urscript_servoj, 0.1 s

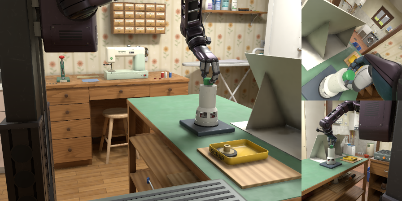R joints 112 2 -137 93 96 -79 154, 498 -68 178, 0 -1 -100, 28 -96 1, 23, tips 13 20 104, 20 56 105, 5 57 105, -8 36 47, -18 35 42. Torso joints 766. Base. Camera 93 -977 334, 21 95 -23, 98 -21 0
servoj([1.9574, 0.0415, -2.3882, 1.6290, 1.6756, -1.3872, 2.6905])
rq_move(181)
set_thumb([0.013, 0.020, 0.104])
set_index([0.020, 0.056, 0.105])
set_middle([0.005, 0.057, 0.105])
set_ring([-0.008, 0.036, 0.047])
set_little([-0.018, 0.035, 0.042])
set_torso([0.766])
set_base([0.000, 0.000, 0.0000])

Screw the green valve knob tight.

servoj([1.9651, 0.0498, -2.3884, 1.6544, 1.6555, -1.3718, 2.6911])
rq_move(225)
set_thumb([0.013, 0.021, 0.104])
set_index([0.020, 0.055, 0.105])
set_middle([0.005, 0.056, 0.105])
set_ring([-0.009, 0.036, 0.047])
set_little([-0.018, 0.035, 0.043])
set_base([0.000, 0.000, 0.0001])
